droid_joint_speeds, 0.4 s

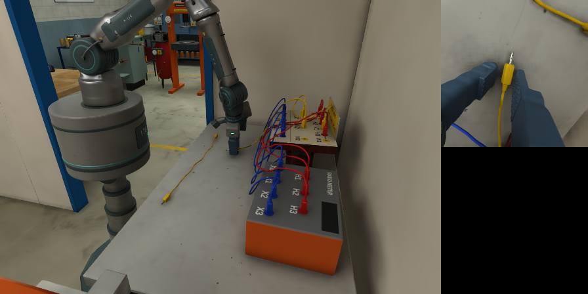R joints 13 52 109 42 27 -41, 539 -37 20, 4 30 -95, 17 94 30, 26. Torso joints 310. Base. Camera 503 -1032 532, -2 89 -46, 100 1 -2

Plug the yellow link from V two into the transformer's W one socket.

[0.00, 0.04, -0.02, 0.01, -0.01, -0.02, 0.71, 0.000, 0.000, 0.000, 0.000]
